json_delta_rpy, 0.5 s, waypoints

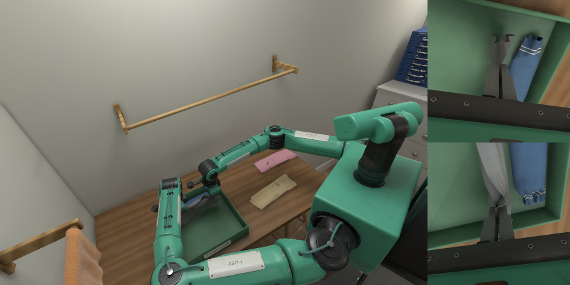R 586 205 898, 13 -4 -99, 94 -30 14, 3. L 637 364 898, 13 -5 -99, 94 -31 14, 2. Base. Camera 29 605 1730, 61 -52 -60, -71 -69 -13

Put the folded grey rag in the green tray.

{"right": {"position": {"x": -37.4, "y": 11.6, "z": -43.3}, "rotation": {"roll": 1.4, "pitch": 3.8, "yaw": -0.1}, "grip": 0.00}, "left": {"position": {"x": -37.1, "y": 11.7, "z": -42.4}, "rotation": {"roll": 1.4, "pitch": 3.7, "yaw": 0.0}, "grip": 0.00}, "base": {"forward": 0.1, "left": 0.0, "turn_left": 0.0}}
